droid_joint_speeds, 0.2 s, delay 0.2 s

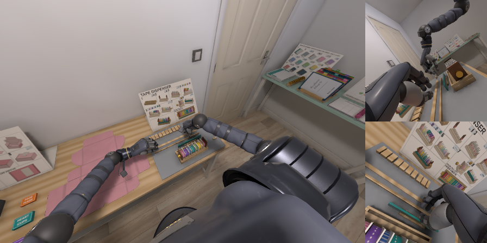R joints 5 46 -20 104 28 -64 34, 481 -338 102, -11 1 -99, 99 -10 -11, 11, tips 16 34 124, 24 60 125, 7 60 125, -10 40 66, -21 39 59. L joints 44 8 -70 45 -35 57 66, 498 -113 114, -6 -71 -71, 6 70 -71, 5, tips 15 -36 125, 21 -56 125, 4 -57 125, -13 -58 122, -28 -59 109. Torso joints 851. Base. Head -34 49. Camera 114 -45 760, 55 -37 -75, -57 -83 0

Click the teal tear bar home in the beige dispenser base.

[-0.07, -0.06, -0.03, -0.12, -0.09, 0.16, -0.01, 0.85, 0.000, 0.000, 0.000, 0.000, 0.000, 0.000, 0.000, 0.000, 0.000, 0.000, 0.000, 0.000, 0.000, 0.000, 0.000, 0.00, 0.00, 0.00, 0.00, 0.00, 0.00, 0.00, 0.94, 0.000, 0.000, 0.000, 0.000, 0.000, 0.000, 0.000, 0.000, 0.000, 0.000, 0.000, 0.000, 0.000, 0.000, 0.000, 0.000, 0.000, 0.000, 0.00, 0.00, 0.00]
